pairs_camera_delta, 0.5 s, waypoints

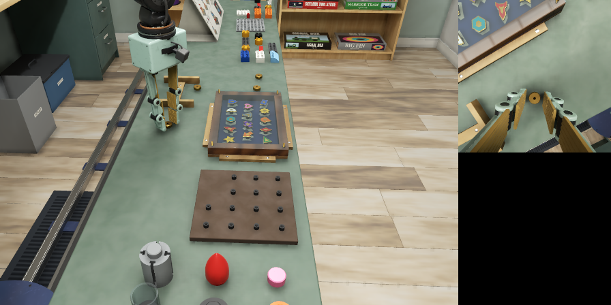R -172 -95 1067, 0 80 60, -65 46 -61, 37. Base. Camera 589, 0 -80 -60

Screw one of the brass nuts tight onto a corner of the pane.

position x=-1 y=+2 z=+1 rotation rx=+0.0 ry=+0.2 rz=-0.1 grip=-37 | base forward=+0 left=+0 turn_left=+0.0
